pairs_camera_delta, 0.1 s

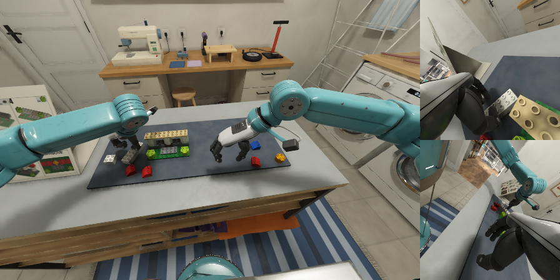R 59 55 434, 0 68 73, -100 -4 4, 43, tips 15 18 124, 24 75 125, 6 75 125. L -301 33 528, 0 68 73, 98 16 -15, 10, tips 17 -29 106, 18 -64 107, 7 -44 74. Base. Head -7 47. Camera 1316, 0 -68 -73

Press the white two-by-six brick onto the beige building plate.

R: position x=+0 y=+0 z=+0 grip=+1 thumb thumb_x=+0 thumb_y=+0 thumb_z=+0 index index_x=+0 index_y=+0 index_z=+0 middle middle_x=+0 middle_y=+1 middle_z=+0 | L: position x=+1 y=+0 z=+0 grip=+1 thumb thumb_x=+0 thumb_y=+0 thumb_z=+0 index index_x=+0 index_y=+0 index_z=+0 middle middle_x=+0 middle_y=+0 middle_z=+0 | head pan=+0.1 tilt=+0.0
